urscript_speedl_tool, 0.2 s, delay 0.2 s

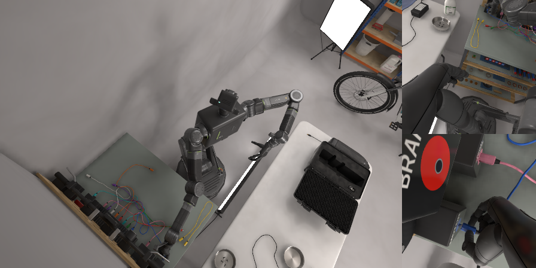R -8 1682 28, 20 61 -77, -57 71 42, 0, tips 16 39 106, 18 61 109, 6 45 62, -10 43 56, -22 42 51. L 543 1463 698, -68 66 31, 18 -27 95, 96, tips 15 12 123, 21 -106 124, 4 -106 125, -13 -107 122, -28 -104 102. Base. Camera 1720, 11 87 48, 99 -13 0

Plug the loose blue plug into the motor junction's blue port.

speedl(in_tool([0.023, -0.007, -0.003, -0.08, 0.23, 0.09]), a=5) # right
rq_move(254) # right
set_thumb([0.000, 0.000, 0.000]) # right
set_index([0.000, 0.000, 0.000]) # right
set_middle([0.000, 0.000, 0.000]) # right
set_ring([0.000, 0.000, 0.000]) # right
set_little([0.000, 0.000, 0.000]) # right
speedl(in_tool([0.000, 0.000, 0.000, 0.00, 0.00, 0.00]), a=5) # left
rq_move(0) # left
set_thumb([0.000, 0.000, 0.000]) # left
set_index([0.000, 0.000, 0.000]) # left
set_middle([0.000, 0.000, 0.000]) # left
set_ring([0.000, 0.000, 0.000]) # left
set_little([0.000, 0.000, 0.000]) # left
set_base([0.000, 0.000, 0.00])
